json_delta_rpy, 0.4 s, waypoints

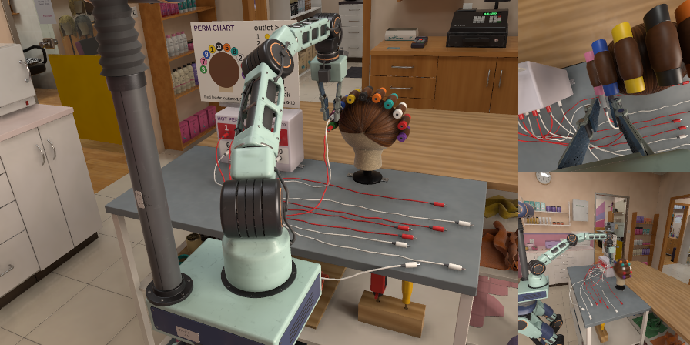R 715 82 242, 16 1 -99, 1 -100 -1, 22. Base. Camera -581 -360 702, 79 44 -43, 45 -89 -8

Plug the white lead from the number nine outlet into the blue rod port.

{"arm": {"position": {"x": -5.8, "y": -1.2, "z": 14.5}, "rotation": {"roll": 0.0, "pitch": -0.2, "yaw": -0.5}}}
